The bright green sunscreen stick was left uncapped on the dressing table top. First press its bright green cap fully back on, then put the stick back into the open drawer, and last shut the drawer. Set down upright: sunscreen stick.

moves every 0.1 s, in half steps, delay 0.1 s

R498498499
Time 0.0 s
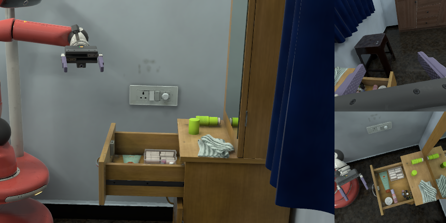C517 R435588658524531408403499475110e334570708

R498494499
R498480501e502482499
R498462501e502464499
R498450501e502454499
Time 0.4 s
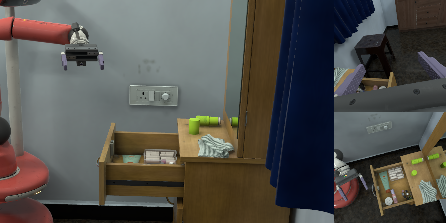C517 R435585658524531408403499475110e334569708

R498450499e501456502
R498454499e501458502
R498466499e502458499
Re502472499
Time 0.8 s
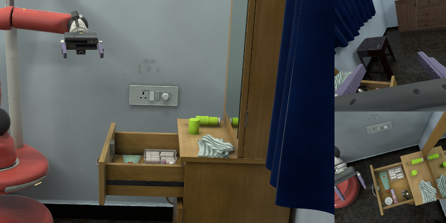C517 R435575658524531408403499475110e334559708

hold
hold
hold
hold
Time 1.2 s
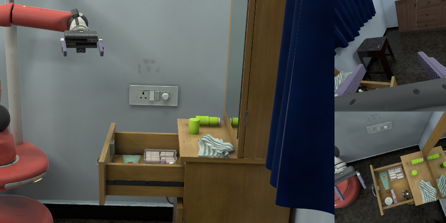C517 R435574658523531408403499475110e334556708

R509502502501500502460
R524510504502498508460
R549522512504496515460
R567532517505492519500
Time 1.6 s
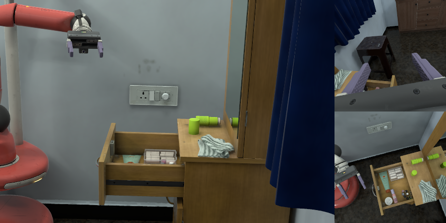C517 R438576659523532408404495474080e336556708

R583540525506484523500
R591544530509478525500
R594544535511476524500
R592544535513472524500
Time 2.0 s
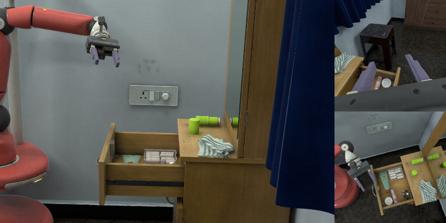C517 R454583664526540412408482464062e351557708

R588542536514470521500
R586540535513470517500
R584540535514470515500
R582540536514468515500
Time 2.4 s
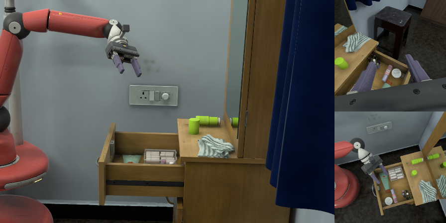C517 R476594672537554424423472443062e366560708

R578540537516468512500
R578540537515466510500
R576538536517466508500
R573538534517466508500
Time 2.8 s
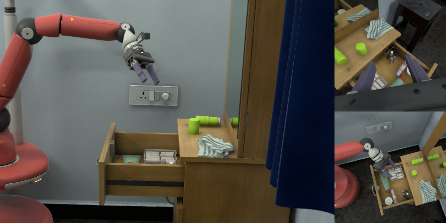C517 R493603680547566441442473423062e377564707

R571538535516468506500
R572538537518466504500
R569538535517466502500
R567536534517466502500
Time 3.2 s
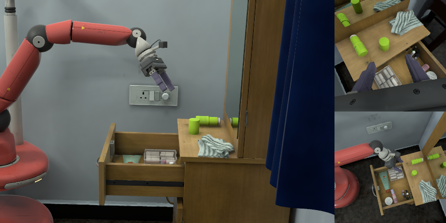C517 R509612687556574463463482409062e388570703

R568538536518466499500
R566542536518466497500
R561546533515468496500
R556544531514470496500
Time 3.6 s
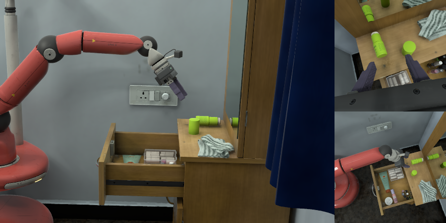C517 R523621695562577486486493401062e398578696

R542534524510476497500
R525522516507484496500
R508508508
hold
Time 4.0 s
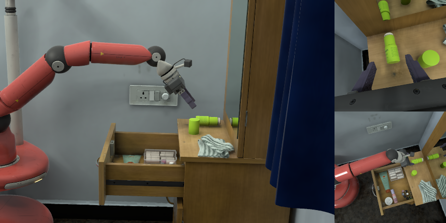C517 R532627699564576501501500400062e406586691

hold
R498498501
R500500500
R506508500
R515518500
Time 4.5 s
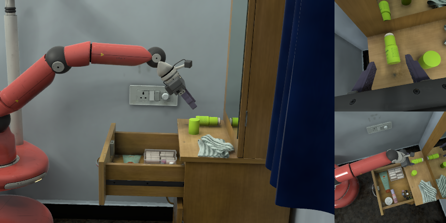C517 R532628699565576501501500400062e407586691

R531538500
R543556499500502500500
R548560500
R541548499
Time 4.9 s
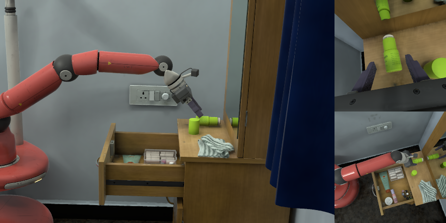C517 R540638699564577501501500400062e413594692

R529534500
R519522501
R508510500
R502502499
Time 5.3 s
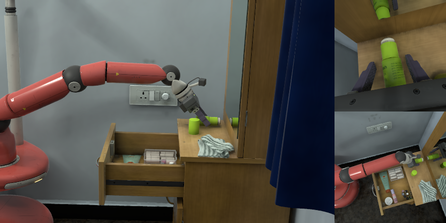C517 R546645699564577501501500400062e420604694

hold
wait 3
R496496499
R494494500
hold
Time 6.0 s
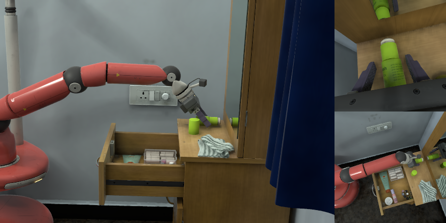C517 R546645699564576500501500400062e421605694

hold
hold
R498498501500500500473
hold
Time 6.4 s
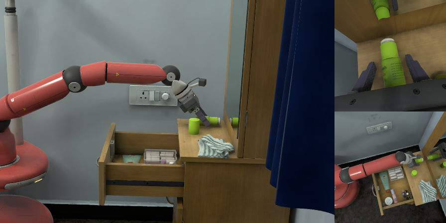C517 R546645699564576500501500400061e420604694

hold
hold
hold
hold
R496494501499500496497
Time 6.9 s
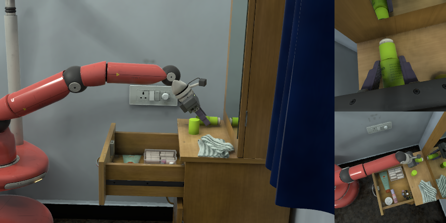C517 R546645699564577500501500400037e420605694

R494488500499500490500
R492480500501500479500
R488472501500502471500
R486470502499502465500e456442491
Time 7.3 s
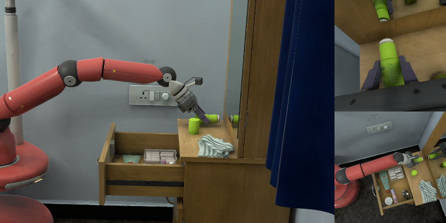C517 R545642699572570500500500400037e417599692

R486470502500500463500
R486478502501500465500
R487482506499500467500
R487486506500498469500
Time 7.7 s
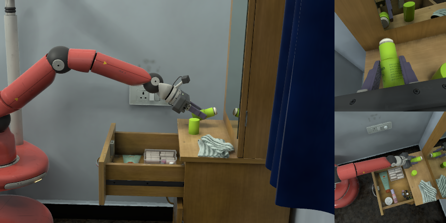C517 R542637700587549500499500400037e407587694

R486486502500498469500
R485486500500500471500
R486486502500502469500e505512590
R487490497499502465500e510522576
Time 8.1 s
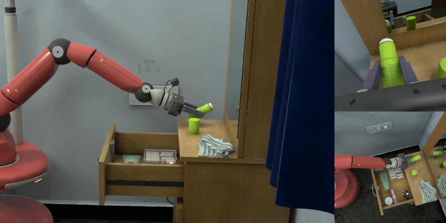C517 R540635701596529501501500400037e404582711

R485494500498500463500e516526560
R482494496500502463500e519528540
R483496498499502467500e518526528
R487498499500500475500e517524518
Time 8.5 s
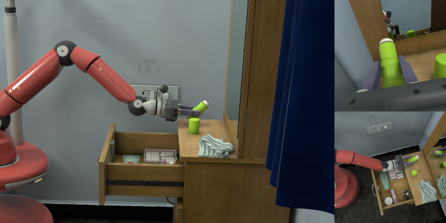C517 R537635701600504500500500400037e406586724

R492496500500500484500e513518511
hold
hold
hold
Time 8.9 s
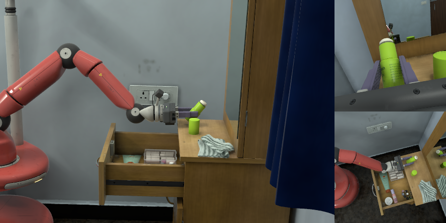C517 R536635701600495500500500400037e408589726

R498496501500500500496
R496500499500500500508
R494504500
R494508500
R492510500
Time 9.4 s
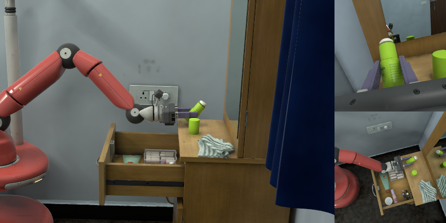C517 R535636701600495500500500400037e408589726

R490508501
R490508501
R488510501
R487510499501500502508
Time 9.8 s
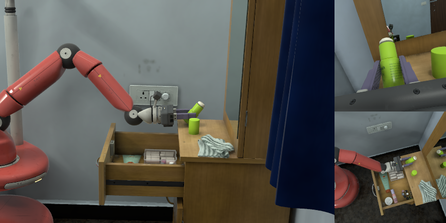C517 R534637701600494500500500400038e409590727

R487508499
R487508499
R485510500
R488508501
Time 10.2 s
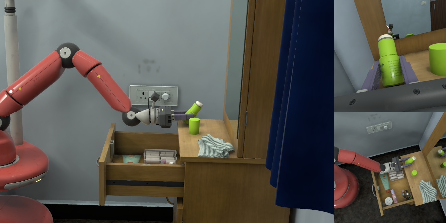C517 R532638701600494500500500400038e408589727

R488508501
R488510501
R487512499
R487510499
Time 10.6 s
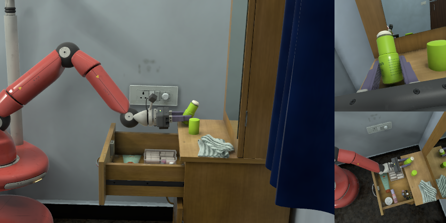C517 R529639701600494500500500400038e408589727

R489510499
R490510501
R492510500
R492510500
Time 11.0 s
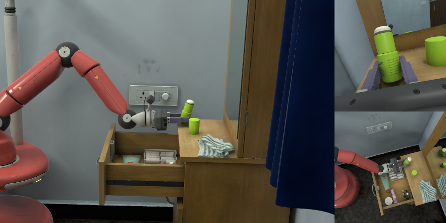C517 R528641701600494500500500400038e407588728

hold
hold
hold
R500502500500500500524
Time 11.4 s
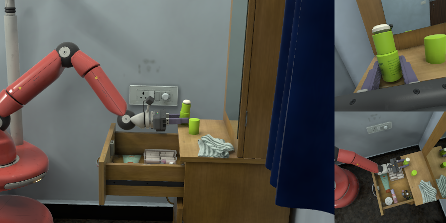C517 R527642701600494500500500400037e407588728

hold
hold
hold
R492496500499498504500
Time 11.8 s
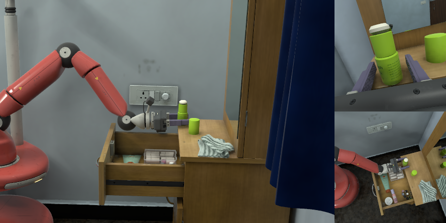C517 R527642701600494500500500400061e408589728

R482494501499496511500
R469488500496494518500
R457482503497492526500
R452480500496490532500
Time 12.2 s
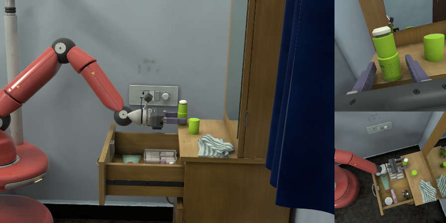C517 R523641701600504503503499400061e404584727

R457480493497488536500
R470480481495488536500
R484476471495486535500
R493476465496488532500
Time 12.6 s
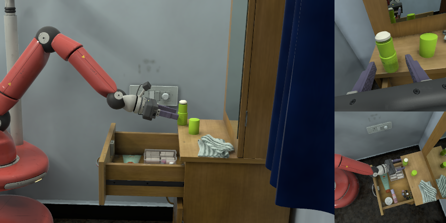C517 R515637699595529511512498401061e392573718

R494476462496490530500
R495474466495490528500
R495474464496488530500e510506489
R494478462496488532500
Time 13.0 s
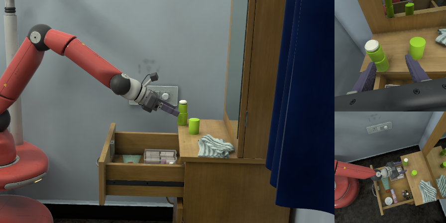C517 R515632691586548516520498402061e388569707

R492484469496492530500
R491488473496496522500
R494492487499496511500
R497496497501498504500
